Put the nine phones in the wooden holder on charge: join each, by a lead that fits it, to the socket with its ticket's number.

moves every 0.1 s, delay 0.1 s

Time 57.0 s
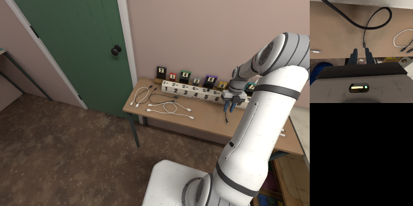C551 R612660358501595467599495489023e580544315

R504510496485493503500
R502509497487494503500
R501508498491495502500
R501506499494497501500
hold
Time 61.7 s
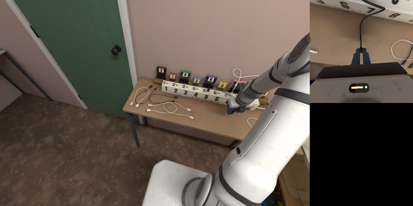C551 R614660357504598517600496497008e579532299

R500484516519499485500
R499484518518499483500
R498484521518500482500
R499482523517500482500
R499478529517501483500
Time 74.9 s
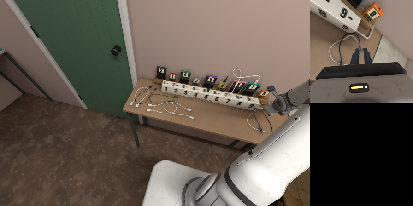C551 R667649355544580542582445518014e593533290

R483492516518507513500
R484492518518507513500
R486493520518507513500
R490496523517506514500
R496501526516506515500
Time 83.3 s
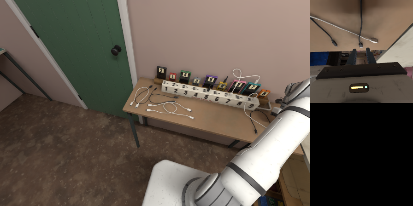C551 R674666328489583445598501482029e618572309

R514505484517495497500
R513514487516496497500
R508516492510498498500
R501511497
R494506501501499500500
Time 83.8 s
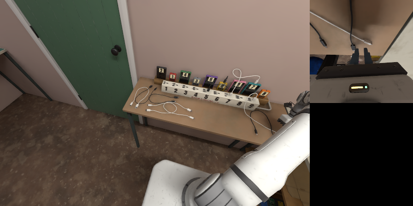C551 R680670322496594466599500489015e619562300

R490503502
R489500501500500500500
R489499501
R491501501
R492502501
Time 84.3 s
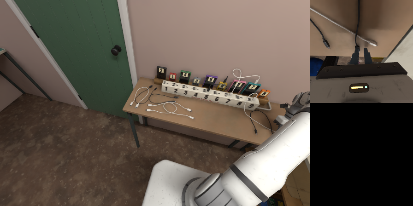C551 R675672323496594466599500489015e617561300

R492503501
R491503501
R492502501
R494501501
R497498500
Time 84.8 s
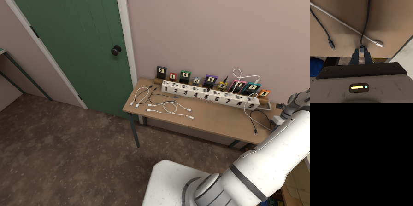C551 R671673323496594466599500489015e615559301

R499495499500500500512
R499489499
R499484500
R499481501
R499483501
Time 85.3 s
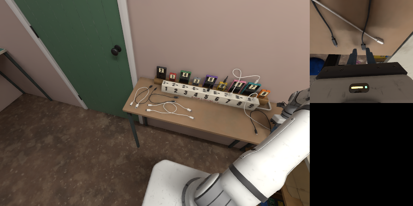C551 R670669323496594466599500489027e614556300

R499490501
R500496500
hold
hold
R504514499500497500505
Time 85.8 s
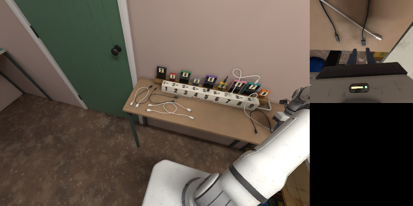C551 R670665324496594466599500489027e612554299

R508526499500494500500
R507526499500495500500
R502515500
R499506500500500500505
R500502500500500500500
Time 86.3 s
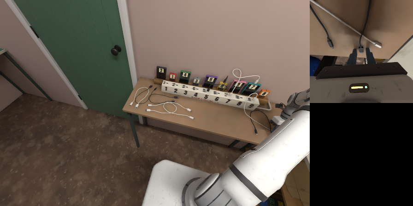C551 R672674323498594466600500495028e615559301

R501500500500500500497
R500499500500500500482
hold
hold
hold
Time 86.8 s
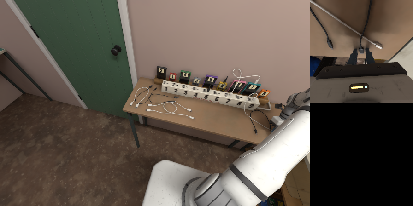C551 R672674324498594466600501495020e616560301

hold
R500503500
R500506499
R500506499
hold
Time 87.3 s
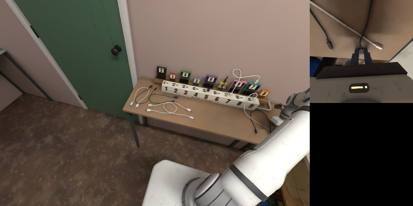C551 R672675324498594466600500495015e616560301

R500500500
R500498500500500500493
R499497500500500500493
R499498499500500500493
hold
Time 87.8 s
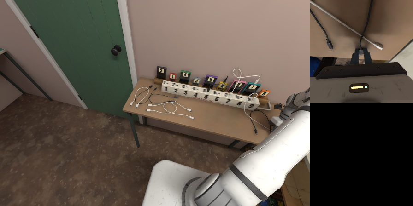C551 R672675323498594466600501495014e616560301

R501500500
hold
hold
hold
R499489500503500497500
R498478502506500493500
